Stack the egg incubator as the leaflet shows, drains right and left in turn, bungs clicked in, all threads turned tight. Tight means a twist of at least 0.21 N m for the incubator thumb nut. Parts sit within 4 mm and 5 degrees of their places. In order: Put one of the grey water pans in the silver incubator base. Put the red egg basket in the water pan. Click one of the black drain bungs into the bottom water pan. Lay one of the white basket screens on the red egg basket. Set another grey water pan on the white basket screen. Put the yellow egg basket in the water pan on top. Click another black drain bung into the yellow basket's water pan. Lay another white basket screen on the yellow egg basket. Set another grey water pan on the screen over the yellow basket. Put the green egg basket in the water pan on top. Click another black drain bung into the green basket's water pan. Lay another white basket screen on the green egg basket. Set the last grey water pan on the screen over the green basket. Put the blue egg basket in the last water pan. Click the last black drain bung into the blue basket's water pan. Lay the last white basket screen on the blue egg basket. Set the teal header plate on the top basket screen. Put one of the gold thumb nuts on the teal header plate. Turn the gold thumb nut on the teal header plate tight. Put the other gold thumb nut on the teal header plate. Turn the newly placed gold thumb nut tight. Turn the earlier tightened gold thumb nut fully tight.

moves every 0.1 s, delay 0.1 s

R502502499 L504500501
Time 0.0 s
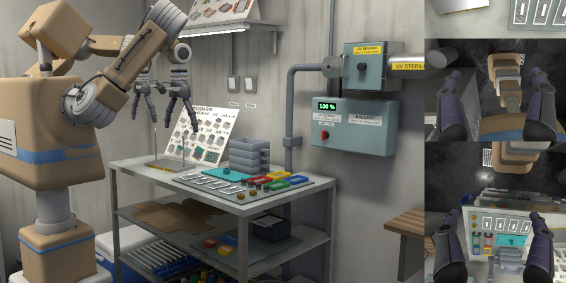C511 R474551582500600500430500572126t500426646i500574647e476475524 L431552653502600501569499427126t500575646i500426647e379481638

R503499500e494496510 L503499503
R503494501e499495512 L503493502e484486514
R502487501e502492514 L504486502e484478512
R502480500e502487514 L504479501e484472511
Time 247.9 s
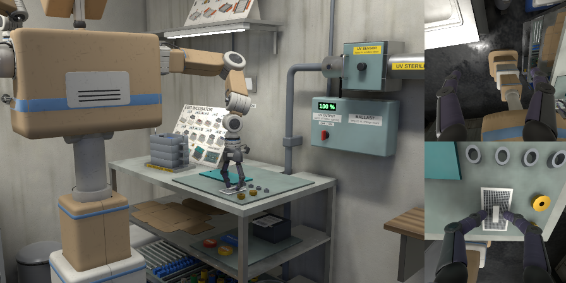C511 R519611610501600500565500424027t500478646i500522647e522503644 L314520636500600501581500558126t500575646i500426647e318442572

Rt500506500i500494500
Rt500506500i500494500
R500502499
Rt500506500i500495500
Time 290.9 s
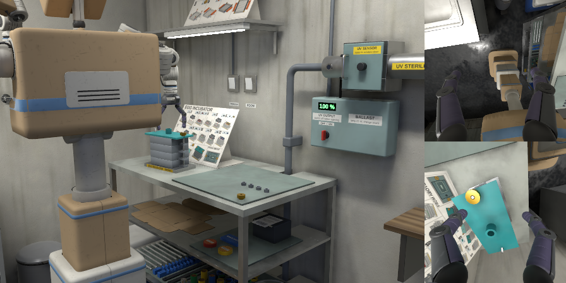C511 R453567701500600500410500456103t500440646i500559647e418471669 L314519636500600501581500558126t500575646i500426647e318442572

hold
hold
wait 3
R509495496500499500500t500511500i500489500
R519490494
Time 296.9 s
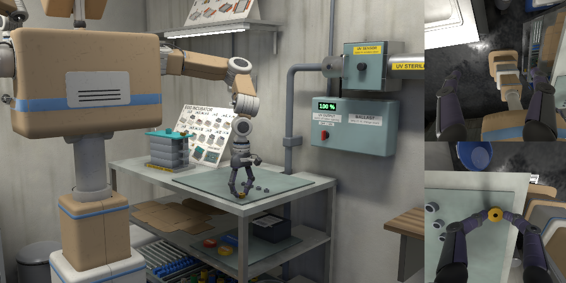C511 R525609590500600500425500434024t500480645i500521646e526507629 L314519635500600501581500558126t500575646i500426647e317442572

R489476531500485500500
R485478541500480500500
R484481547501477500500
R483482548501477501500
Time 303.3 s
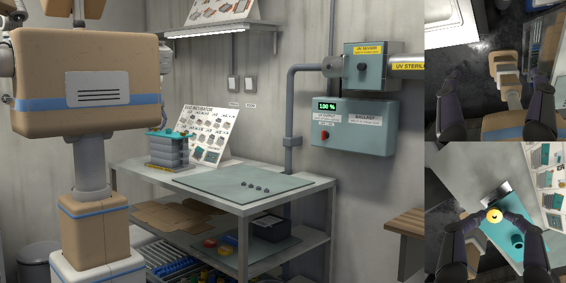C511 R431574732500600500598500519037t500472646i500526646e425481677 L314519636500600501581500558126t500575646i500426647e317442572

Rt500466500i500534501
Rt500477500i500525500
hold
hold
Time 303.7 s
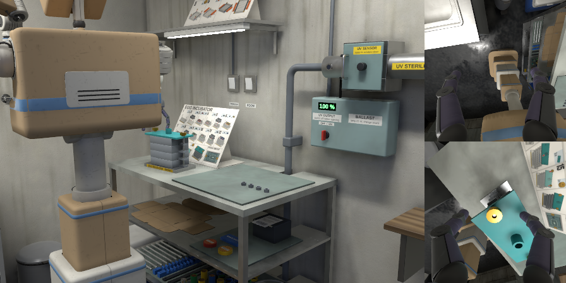C511 R431574731500600500598500519100t500440646i500557647e425481677 L314519636500600501581500558126t500575646i500426647e317442572

hold
hold
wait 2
R502501493
R504501493
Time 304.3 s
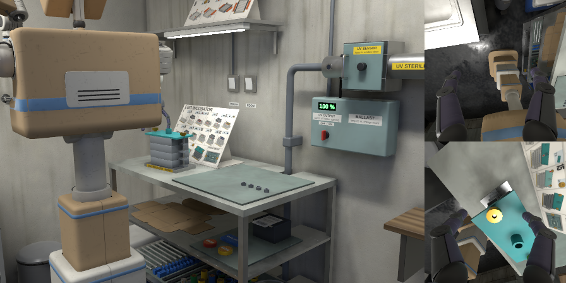C511 R431573731500600500598500519103t500439646i500559647e425481677 L314519636500600501581500558126t500575646i500426647e317442572

R509502494
R513502495
R516502496
R516502496
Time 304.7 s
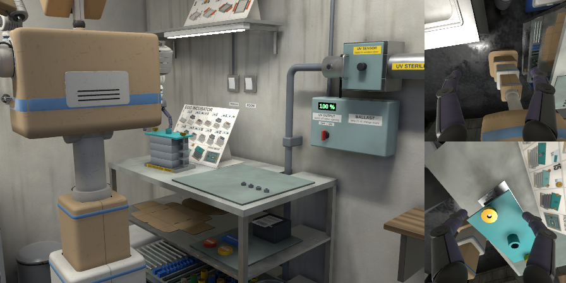C511 R435574732500600499598500519103t500439646i500559647e428481678 L314519636500600501581500558126t500575646i500426647e317442572

R516503496
R514502496
R510502500
R507502505
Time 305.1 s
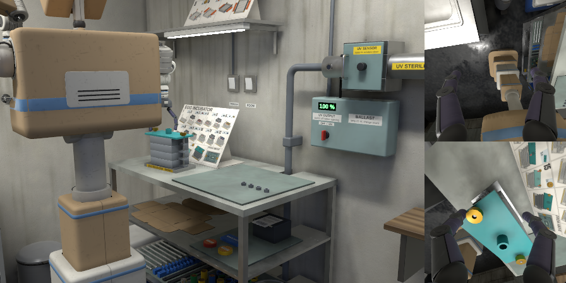C511 R441574734500600499598500519105t500437646i500559647e432482680 L314519636500600501581500558126t500575646i500426647e317442572

R510501506t500503500
R513500502t500504500
R515501495t500506501
R515501488t500506501
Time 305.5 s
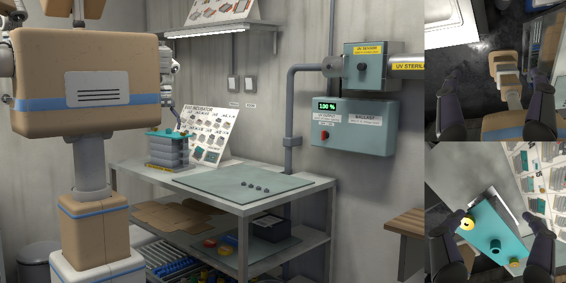C511 R444574739500600499598500518107t500436645i500559647e440485683 L314520636500600501581500558126t500575646i500426647e317442572

R512501481t500506501
R509501476t500505501
R504502472
R498501473t500498500
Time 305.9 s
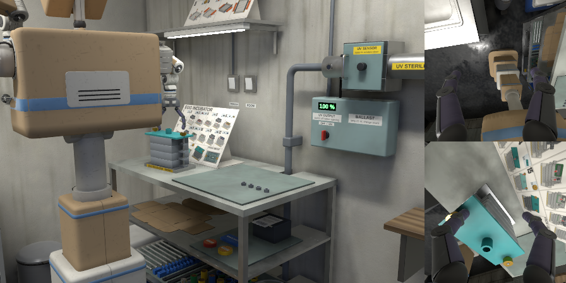C511 R450574736500600500598500517098t500445647i500559647e436483681 L314519636500600501581500558126t500575646i500426647e317442571

R492501477499498500500t500496499
R488502483t500493499
R485502489t500491499
R483502495t500489499
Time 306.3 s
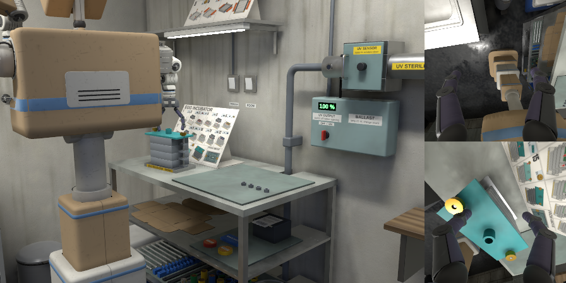C511 R448574730501600500598499519095t500448647i500559647e430482679 L314519635500600501581500558126t500575646i500426647e317442572

R483502503t500488498
R485502509t500487498
R493501515t500491498
R502501511
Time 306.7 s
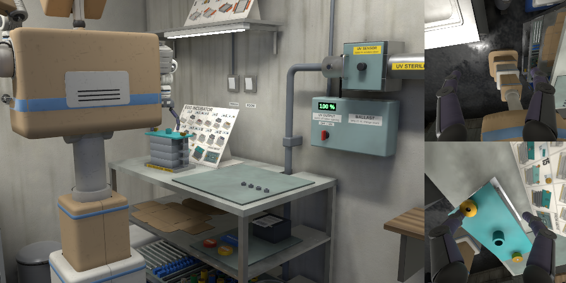C511 R441574733500600499598500520109t500434645i500559647e433484681 L313520635500600501581500558126t500575646i500426647e317442572

R508500506t500503501
R511500500t500506501
R512501493t500506501
R513502487499499500500t500506501
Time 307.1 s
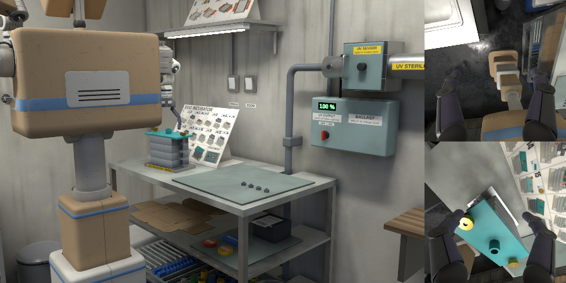C511 R445574739500600500598500519108t500435645i500559647e440485683 L314519636500600501581500558126t500575646i500426647e317442571

R512502481t500506501
R510502476
R506502470t500504501
R498502470499497500500
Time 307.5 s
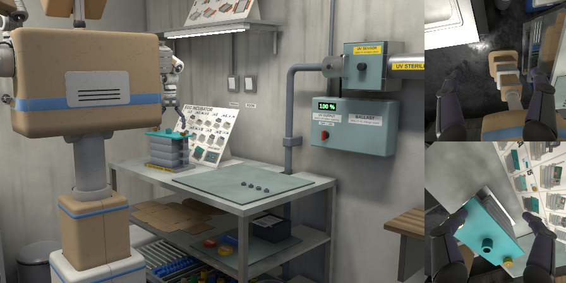C511 R450574736500600500599500517099t500444646i500559647e436483682 L314519636500600501581500558126t500575646i500426647e317442571

R491502475t500497500
R487502481t500495499
R485502489499499500500t500492499
R484502495t500490499
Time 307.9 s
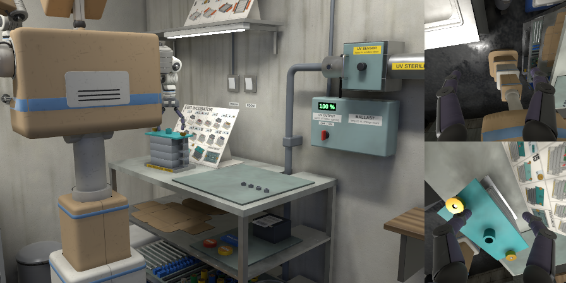C511 R447574730500600500598500519095t500448647i500559647e429482679 L314519635500600501581500558126t500575646i500426647e317442572

R484502503t500488498
R485502509t500486498
R490502515500501500500t500487497
R500503512t500497499
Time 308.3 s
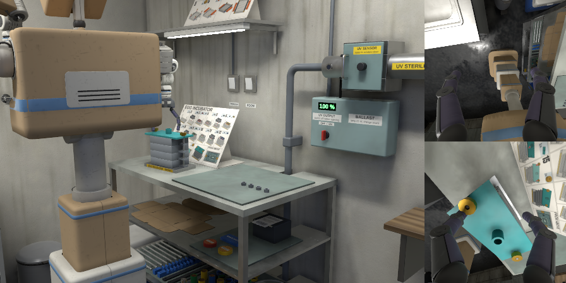C511 R441574733500600499598500520109t500434645i500559647e433484681 L314520635500600501581500558126t500575646i500426647e318442572

R509501506t500502500e533512511
R512499499t500505501e529512508
R512499492t500506502
R512501487t500507502
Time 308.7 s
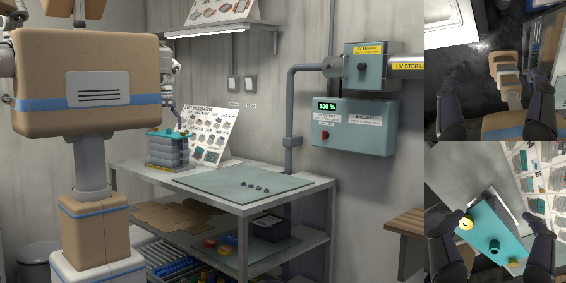C511 R445574739500600499598501518109t500434645i500559647e441485683 L314519636500600501581500558126t500575646i500426647e317442571

R513503481t500507502
R510503476t500507501
R506503470
R499502469499496500500
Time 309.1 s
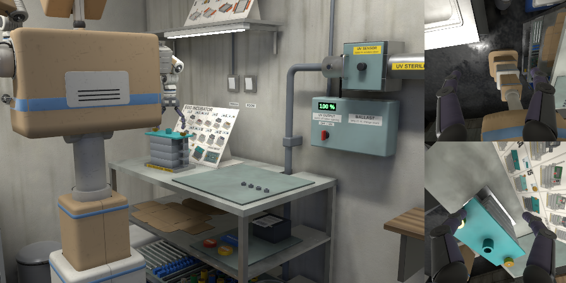C511 R450574736500600500599500516099t500444647i500559647e436483682 L314520636500600501581500558126t500575646i500426647e317442571

R492501475t500497500
R487502481t500495499
R484503489499498500500t500493499
R484503496t500490499
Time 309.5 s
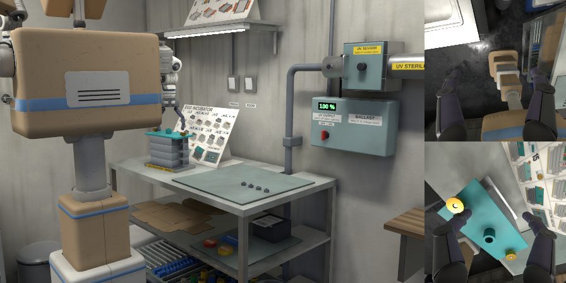C511 R447574729500600500598500519095t500448647i500559647e430482679 L314519635500600501581500558126t500575646i500426647e317442572

R484503503t500488498
R486503508t500487498
R491502509t500489498
hold
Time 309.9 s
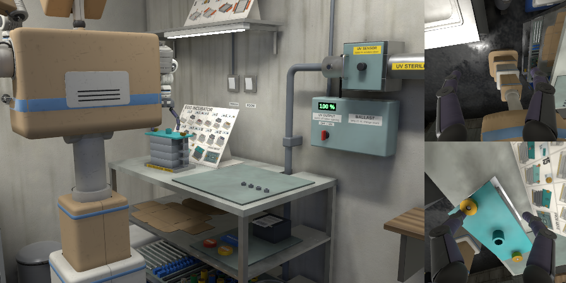C511 R441574733500600499598500520109t500434645i500559647e431483680 L314520635500600501581500558126t500575646i500426647e318442572

Rt500501500
Rt500505501
Rt500507501
Rt500507502
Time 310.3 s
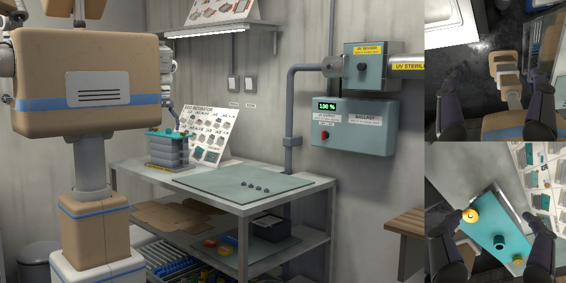C511 R442574734500600500598500519109t500434645i500559647e431483680 L314519636500600501581500558126t500575646i500426647e317442571

R501502495t500507501
R503502500
R506502504t500507501
R511501504499500500500
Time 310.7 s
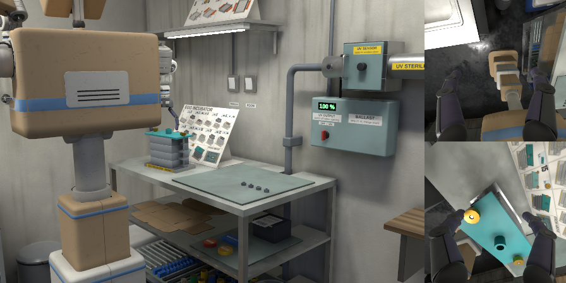C511 R441574735500600500598500519107t500436645i500559647e435484681 L314519635500600501581500558126t500575646i500426647e317442572

R515501499t500508502
R517501492
R515502484t500508501
R512502478
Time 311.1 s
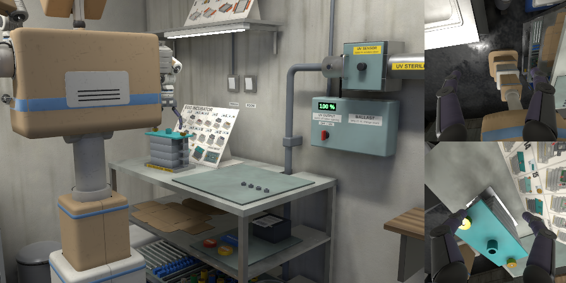C511 R447574739500600500598500518101t500442647i500559647e440485683 L314519636500600501581500558126t500575646i500426647e317442571

R506502474t500502500
R501501473t500498500
R496501476t500495500
R491502480500499500500t500494499
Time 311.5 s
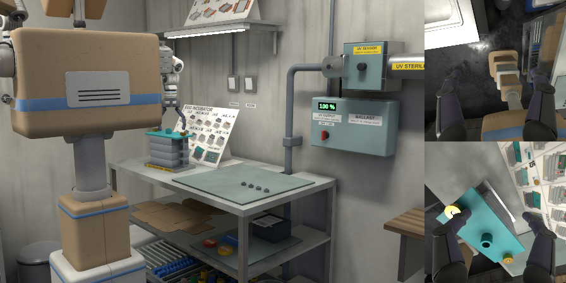C511 R449574732500600500598500518096t500447647i500559647e433483680 L314519635500600501581500558126t500575646i500426647e317442571

R487502486t500492499
R484501493499499500500t500491499
R485501500t500490499
R487501506t500489498
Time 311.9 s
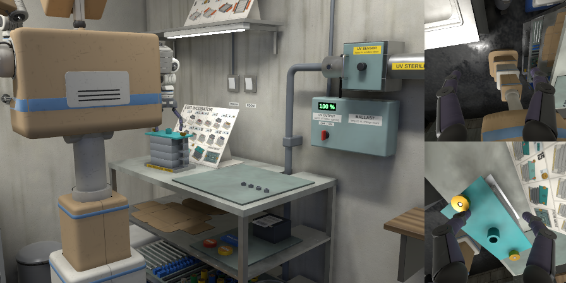C511 R445574729500600499598500520098t500445647i500559647e428483679 L314519635500600501581500558126t500575646i500426647e317442572

R492501511
R499502511499501500500
R505501508t500501500
R510500503t500502500
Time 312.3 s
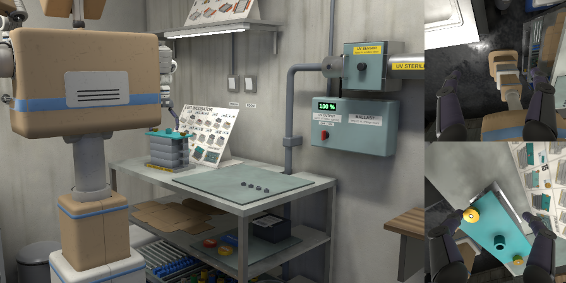C511 R442575736500600499598500519110t500433645i500559647e436485682 L314520636500600501581500558126t500575646i500426647e317442572

R512500497t500504501
R514501491t500505501
R514502484t500507502
R513502477t500508502
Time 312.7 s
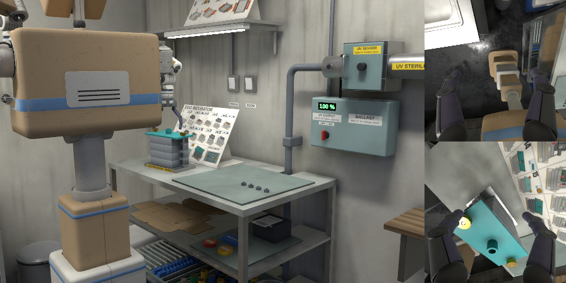C511 R446574739500600500598500518109t500434645i500559647e440486683 L314520636500600501581500558126t500575646i500426647e317442571

R508502472499498500500t500508501
R503502466t500507501
R495502471
R490503476t500497500
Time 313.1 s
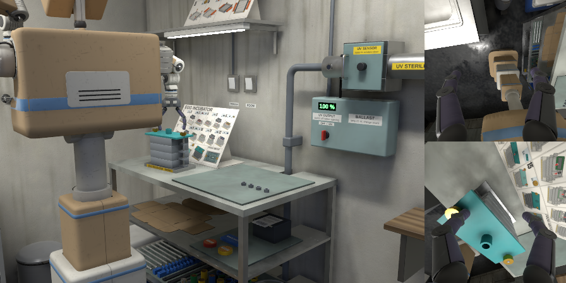C511 R450574733500600501599500517097t500446647i500559647e432483680 L314519635500600501581500558126t500575646i500426647e317442571

R490503484t500494499
R493503490t500491499
Rt500491499
Rt500491499
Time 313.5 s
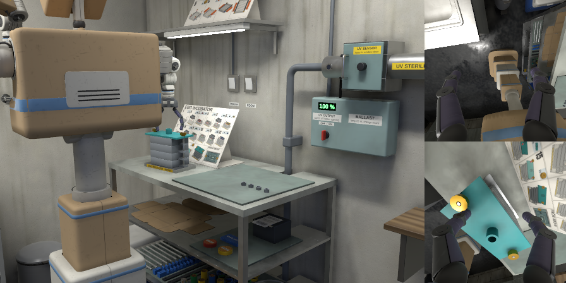C511 R447574729500600500598500519098t500445647i500559647e429483679 L314519636500600501581500558126t500575646i500426647e317442572

Rt500491499
R498501493500500500500t500492498
Rt500493498
Rt500494498
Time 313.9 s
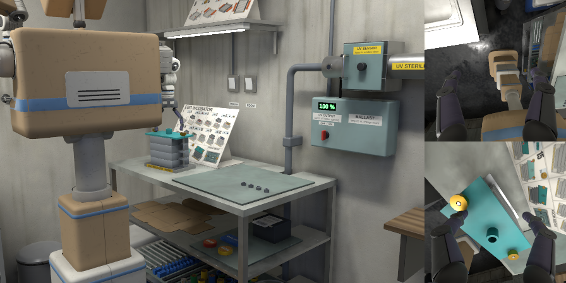C511 R447574729500600500598500519104t500439646i500559647e428483679 L314519636500600501581500558126t500575646i500426647e317442572

R496501495
R491501497
R486501498t500498500
R484501498
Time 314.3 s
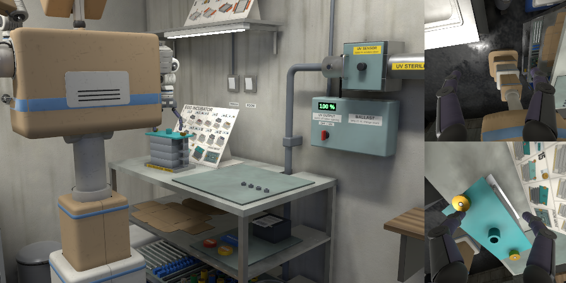C511 R445574729500600500598500519108t500435645i500559647e428484679 L314519635500600501581500558126t500575646i500426647e317442572

R482501497t500501501
R478501497t500504501
R480500497t500504501
R489500496
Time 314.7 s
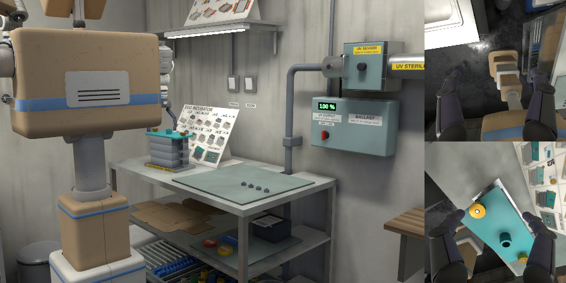C511 R436574731500600500598500519106t500437646i500559647e426484678 L314519636500600501581500558126t500575646i500426647e317442572

Rt500502500
hold
R501502492
hold
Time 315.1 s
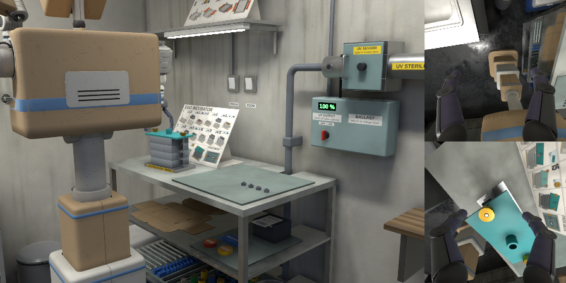C511 R435574732500600500598500519103t500439646i500559647e426484678 L314519636500600501581500558126t500575646i500426647e317442572

hold
R500502492499499500500
hold
hold
hold
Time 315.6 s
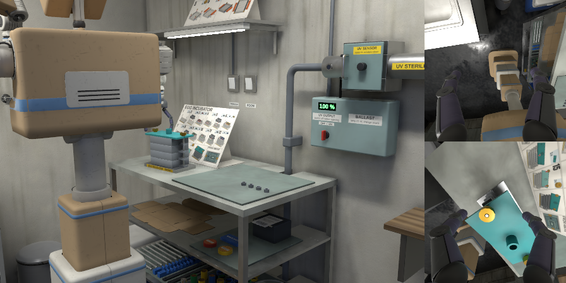C511 R434574732500600500598500519103t500439646i500559647e426484678 L314519636500600501581500558126t500575646i500426647e317442572

R493502491t500510500i500489500
R487502490t500511500i500488500
R490501490t500510500i500488500
R496501491t500506500i500488500
Rt500504500i500488500
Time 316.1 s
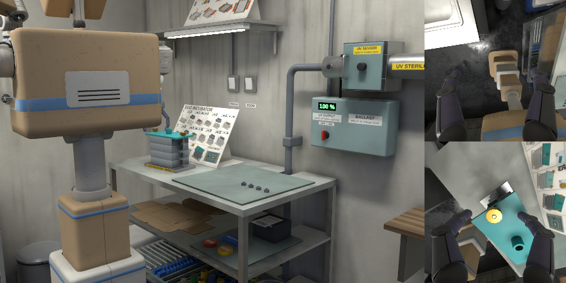C511 R431574731500600500598500519081t500450646i500548647e424484677 L314520636500600501581500558126t500575646i500426647e317442572

Rt500505500i500488500
Rt500507500i500488500
Rt500508500i500490500
Rt500509500i500495500
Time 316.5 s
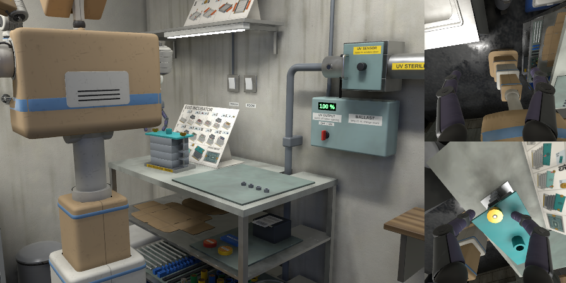C511 R431575732500600500598500519061t500457646i500534647e424484677 L314519636500600501581500558126t500575646i500426647e317442572

Rt500512500i500496500
Rt500504500i500493499
R501500492t500516496i500473491
Rt500503499i500496499
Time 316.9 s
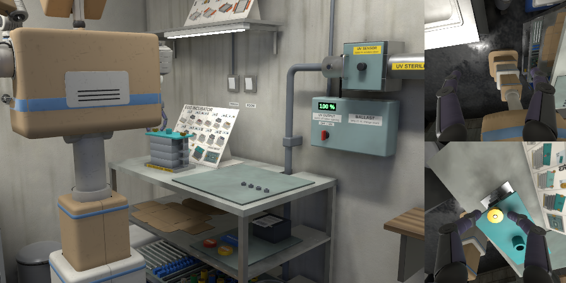C511 R431575731500600500598500519046t500467646i500529647e424484677 L314519636500600501581500558126t500575646i500426647e317442572

Rt500517496i500482494
Rt500497502i500511503
Ri500512503
R500501491t500501501i500496500
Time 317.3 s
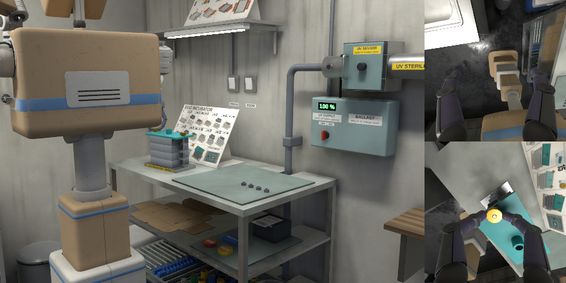C511 R431574732500600500598500519030t500476645i500522645e424484677 L314519636500600501581500558126t500575646i500426647e317442572

R500501490t500517495i500472490
Rt500529488i500455477
Rt500499501i500503501
R499501491t500508498i500485495
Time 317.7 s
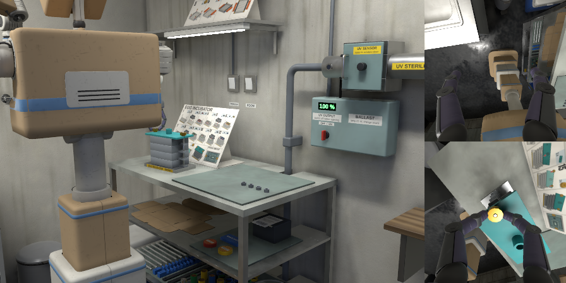C511 R431574731500600500598500519023t500480644i500519645e424484677 L314519636500600501581500558126t500575646i500426647e317442572

Rt500520492i500470485
R500502492499509500500t500528486i500457474
R500502492499526500500
R500501492500538500500t500527487i500457475
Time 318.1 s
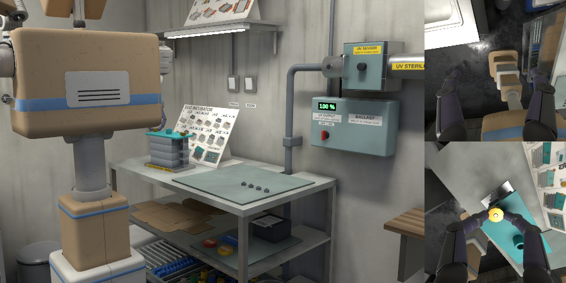C511 R430574731500600500599500510022t500481644i500520645e424483677 L314519636500600501581500558126t500575646i500426647e317442572

R500501493500544499500t500526487
R499501493499534499500
R500500493499518500500
hold
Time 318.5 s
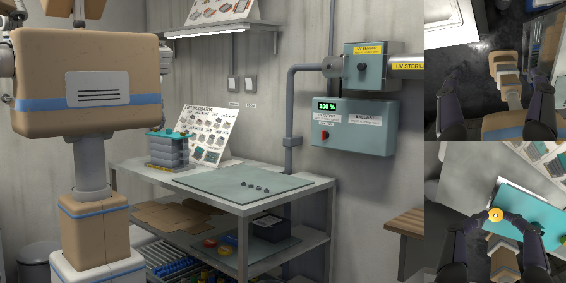C511 R430574731501600499591499459022t500482644i500520645e425480677 L314519636500600501581500558126t500575646i500426647e317442572

R499501492
hold
hold
R500501492500517500500
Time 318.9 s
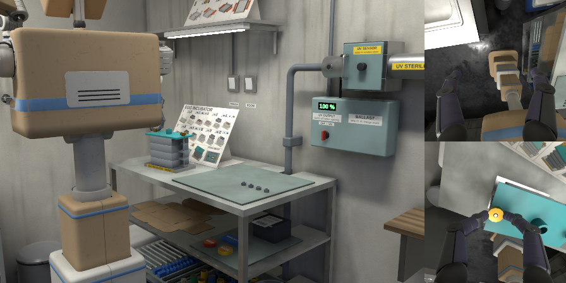C511 R430574731500600500590500457022t500481644i500520645e425480677 L314519636500600501581500558126t500575646i500426647e317442572

R500501492500534500500
R499501493500543500500e512511508
R499500493499541500500e511513508
R499500492499526500500e510514508
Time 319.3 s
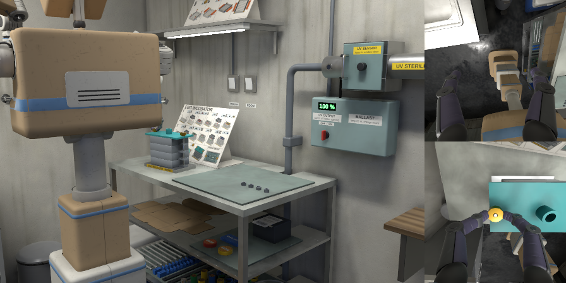C511 R430574731500600500562500422022t500481644i500520645e425479676 L314519636500600501581500558126t500575646i500426647e317442571

hold
hold
hold
R499501492500513500500
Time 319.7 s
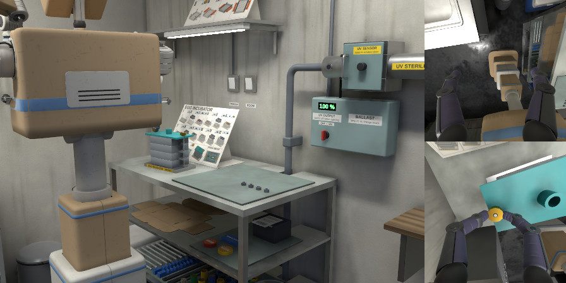C511 R430574731500600500549500413022t500481644i500519645e425479676 L314519636500600501581500558126t500575646i500426647e317442571

R499501493500525500500e511512508
R499501492499531500500e510514508
R499501492499530500500e510514508
R499501493499520500500 L501503495
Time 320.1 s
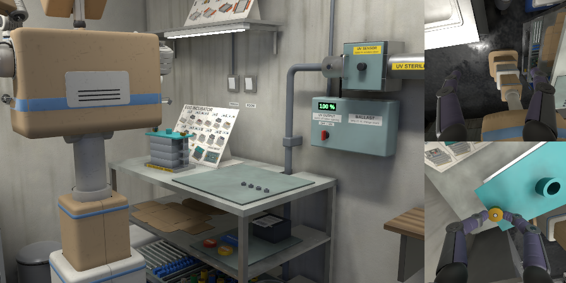C511 R430574731500600500518500402022t500481644i500519645e425479676 L314519636500600501581500558126t500575646i500426647e317442571

hold
hold
hold
R499501492500516500500e508514507
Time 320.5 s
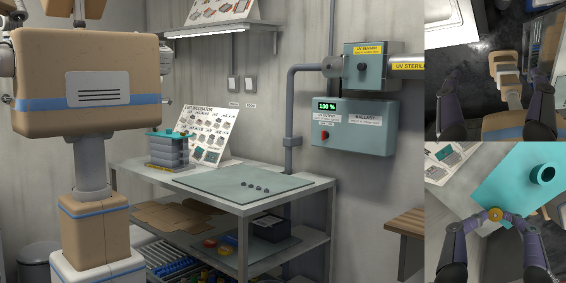C511 R430574731500600500505500400022t500481644i500519645e426479677 L314519636500600501581500558126t500575646i500426647e317442571

R499501492500530500500e509512507
R499501492499524500500e511513508
R499500493499510500500
hold
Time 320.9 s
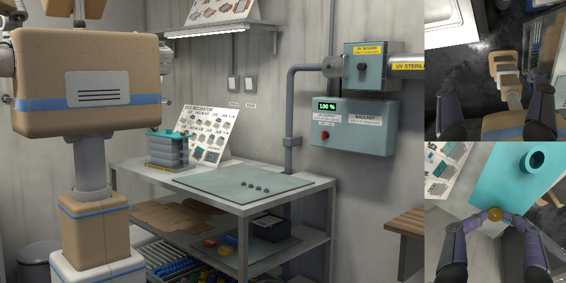C511 R430574731500600500477500403022t500480645i500519645e425479676 L314520636500600501581500558126t500575646i500426647e317442571

hold
R500501493500512500500
R500501493500522500500e511513508
R500501492499518500500
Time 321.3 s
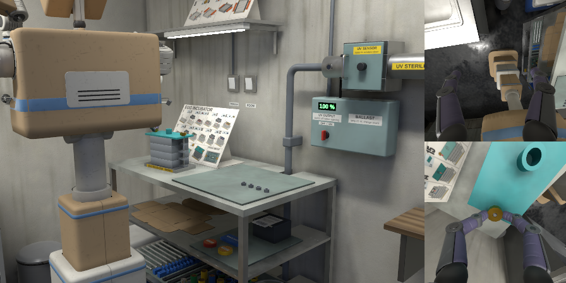C511 R430574731500600501467500406021t500480645i500518645e425479676 L314520636500600501581500558126t500575646i500426647e317442571

Rt500528486i500461476
hold
hold
Rt500522490i500470484
